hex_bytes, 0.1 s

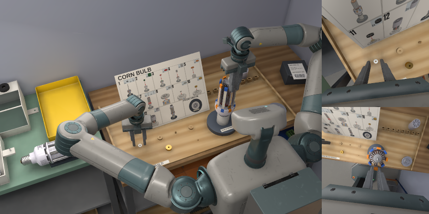R 279 1161 1107, 0 100 0, 93 0 37, 13. L -132 1431 1025, 0 100 0, 99 0 11, 37. Base. Camera 1468, -2 76 65, 100 2 0

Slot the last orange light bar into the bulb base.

7FD807819800800800F05800800800800800800B57800800800
